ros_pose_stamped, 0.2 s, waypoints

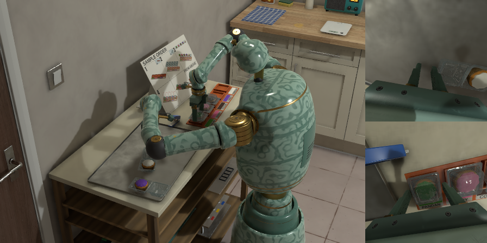R 445 -134 39, -1 0 -100, 7 -100 0, 79. L 518 186 37, 1 -1 -100, -36 93 -2, 26. Base. Camera -431 1733 1275, 39 -76 -53, -89 -45 -1
right_pose: {position: {x: 0.4452, y: -0.1339, z: 0.0387}, orientation: {x: 0.999, y: 0.035, z: -0.003, w: 0.000}}
right_gripper: {position: 0.0787}
left_pose: {position: {x: 0.5183, y: 0.1857, z: 0.0370}, orientation: {x: -0.182, y: 0.983, z: -0.007, w: 0.003}}
left_gripper: {position: 0.0259}
base: {forward: 0.0000, left: 0.0000, turn_left: 0.000}

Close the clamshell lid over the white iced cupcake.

right_pose: {position: {x: 0.4444, y: -0.1335, z: 0.0681}, orientation: {x: 0.999, y: 0.035, z: -0.002, w: 0.000}}
left_pose: {position: {x: 0.5139, y: 0.1978, z: 0.0705}, orientation: {x: -0.182, y: 0.983, z: -0.007, w: 0.003}}
